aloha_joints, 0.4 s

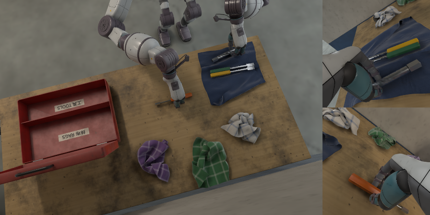R joints 90 41 -40 93 42 -83 32, 890 -286 826, -1 -1 -100, 100 -2 -1, 18, tips 22 40 153, 30 78 154, 6 78 154. L joints 78 25 -37 121 20 -112 52, 721 94 830, 0 0 -100, -98 -17 0, 13, tips 21 -41 153, 31 -73 155, 5 -75 154. Torso joints 283. Base. Camera 1279 -449 2020, -29 5 -96, 30 95 -4
[1.362, 0.432, -0.638, 2.108, 0.345, -1.959, 0.912, 0.11, 0.021, -0.041, 0.153, 0.031, -0.073, 0.155, 0.005, -0.075, 0.154, 1.570, 0.720, -0.700, 1.629, 0.730, -1.448, 0.563, 0.15, 0.022, 0.040, 0.153, 0.030, 0.078, 0.154, 0.006, 0.078, 0.154, 0.283, 0.000, 0.000, 0.000]

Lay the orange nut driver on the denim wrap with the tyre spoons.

[1.396, 0.425, -0.623, 2.092, 0.376, -1.966, 0.881, 0.00, 0.023, -0.064, 0.146, 0.030, -0.057, 0.149, 0.006, -0.068, 0.151, 1.597, 0.712, -0.694, 1.639, 0.738, -1.487, 0.568, 0.02, 0.024, 0.061, 0.146, 0.030, 0.064, 0.150, 0.006, 0.070, 0.151, 0.283, 0.000, 0.000, 0.000]
